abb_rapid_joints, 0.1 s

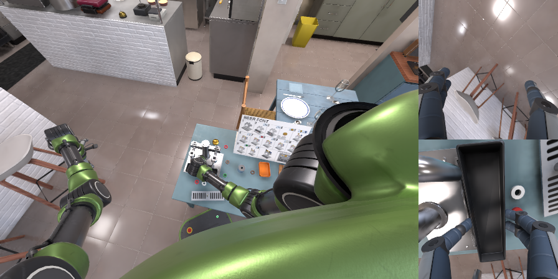R joints -27 -5 79 -40 -61 -100, 424 -110 839, -2 2 -100, -80 60 3, 53, tips 0 -35 145, 12 35 146, -12 35 146. L joints 18 36 57 -13 -103 -16, 688 443 1044, 45 16 -88, -89 4 -45, 126, tips 0 75 145, 12 -74 147, -12 -74 147. Torso joints 830. Base. Head -23 60. Camera 96 -25 1819, 46 -20 -87, -40 -92 0
T_ROB_R: MoveAbsJ [-27.1,-5.0,78.9,-39.6,-60.7,-100.3], vmax, fine, tool0;
T_ROB_R: g_MoveTo 52.5;
T_ROB_R: Set_thumb [0.0,-34.6,144.9];
T_ROB_R: Set_index [11.5,35.0,146.4];
T_ROB_R: Set_middle [-11.5,35.1,146.4];
T_ROB_L: MoveAbsJ [17.8,36.3,56.9,-12.6,-102.9,-16.2], vmax, fine, tool0;
T_ROB_L: g_MoveTo 126.1;
T_ROB_L: Set_thumb [0.0,75.2,145.4];
T_ROB_L: Set_index [11.5,-74.1,146.5];
T_ROB_L: Set_middle [-11.5,-74.1,146.5];
Set_torso [830.2];
Set_base [0.0,0.0,0.0];
Set_head [-23.5,60.0];

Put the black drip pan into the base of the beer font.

T_ROB_R: MoveAbsJ [-24.5,-2.6,73.3,-40.7,-56.5,-99.8], vmax, fine, tool0;
T_ROB_R: g_MoveTo 38.1;
T_ROB_R: Set_thumb [0.0,-19.5,141.7];
T_ROB_R: Set_index [11.5,22.0,144.4];
T_ROB_R: Set_middle [-11.5,22.1,144.4];
T_ROB_L: MoveAbsJ [17.8,36.3,56.9,-12.6,-103.0,-16.2], vmax, fine, tool0;
Set_base [0.1,0.1,0.0];
